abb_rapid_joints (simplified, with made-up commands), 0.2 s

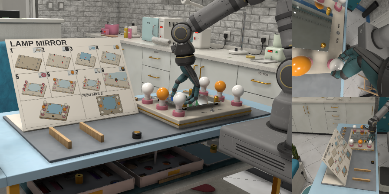R joints -6 13 30 114 -10 65 168, 360 186 943, 27 37 -89, -53 -72 -46, 34, tips 14 15 104, 20 62 105, 6 61 105. Torso joints 539. Base. Camera -549 951 1234, 80 -55 -24, -56 -83 4
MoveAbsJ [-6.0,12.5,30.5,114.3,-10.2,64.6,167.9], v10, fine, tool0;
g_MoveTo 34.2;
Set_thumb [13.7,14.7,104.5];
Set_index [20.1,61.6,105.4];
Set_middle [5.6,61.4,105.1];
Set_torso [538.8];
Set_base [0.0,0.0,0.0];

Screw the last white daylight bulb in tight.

MoveAbsJ [-5.7,12.3,30.7,114.5,-10.6,64.5,165.8], v10, fine, tool0;
g_MoveTo 19.4;
Set_thumb [13.7,23.7,103.0];
Set_index [19.6,56.1,104.4];
Set_middle [5.1,56.9,104.1];
Set_base [0.1,0.1,0.0];
